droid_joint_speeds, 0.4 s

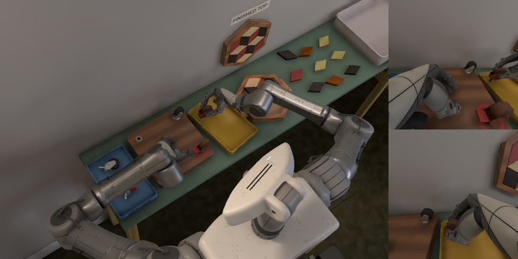R joints 15 58 -24 105 -125 36 -121, 591 -235 70, 18 64 -75, 97 -22 4, 20, tips 15 32 134, 25 66 136, 7 69 135, -11 47 60. L joints 50 35 -67 119 -165 71 -63, 516 -57 54, 12 -59 -80, -98 -20 1, 34, tips 14 -25 134, 25 -76 136, 6 -75 135, -11 -44 71. Torso joints 710. Camera -68 336 1446, 38 -31 -87, -54 -84 6

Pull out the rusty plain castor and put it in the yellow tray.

[-0.02, -0.02, -0.04, -0.05, 0.00, -0.07, -0.04, 0.96, -0.002, -0.002, 0.000, 0.000, 0.000, 0.000, 0.000, 0.000, 0.000, 0.000, 0.000, 0.000, 0.00, 0.00, 0.00, 0.00, 0.00, 0.00, 0.00, 0.65, 0.000, 0.000, 0.000, 0.000, 0.000, 0.000, 0.002, 0.001, -0.002, 0.000, 0.000, 0.000, 0.000]
